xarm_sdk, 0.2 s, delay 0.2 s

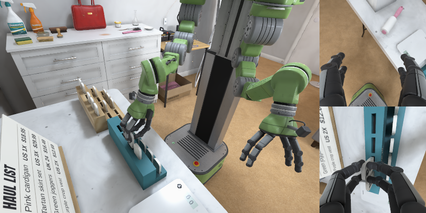R 663 111 142, 30 -3 -95, -95 5 -30, 3, tips 18 -25 148, 18 -6 134, -18 -7 134, -18 -27 148. L 421 490 187, 37 31 -88, 74 -67 8, 126, tips 18 74 147, 18 -74 147, -18 -74 147, -18 74 147. Base. Camera 895 496 611, -54 -59 -60, -77 64 6
right.set_servo_cartesian([663.3, 111.2, 141.8, -162.2, -0.4, -93.4])
right.set_gripper_position(19)
right.move_thumb(18.5, -24.7, 147.8)
right.move_index(18.4, -5.9, 134.3)
right.move_middle(-18.4, -7.2, 134.1)
right.move_ring(-18.4, -26.7, 147.7)
left.set_servo_cartesian([421.2, 490.0, 186.9, 175.1, -28.1, 50.4])
left.set_gripper_position(850)
left.move_thumb(18.4, 74.0, 146.6)
left.move_index(18.4, -74.1, 146.5)
left.move_middle(-18.4, -74.1, 146.5)
left.move_ring(-18.4, 74.1, 146.5)
base.move(0.0, 0.0, 0.0)

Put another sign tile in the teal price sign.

right.set_servo_cartesian([663.5, 111.7, 126.3, -162.2, -0.4, -93.4])
right.set_gripper_position(0)
right.move_thumb(18.4, -18.6, 146.4)
right.move_index(18.4, -9.7, 132.0)
right.move_middle(-18.4, -9.4, 133.0)
right.move_ring(-18.4, -22.8, 146.8)
left.set_servo_cartesian([421.3, 490.2, 186.7, 175.1, -28.1, 50.3])
base.move(0.0, 0.1, 0.0)
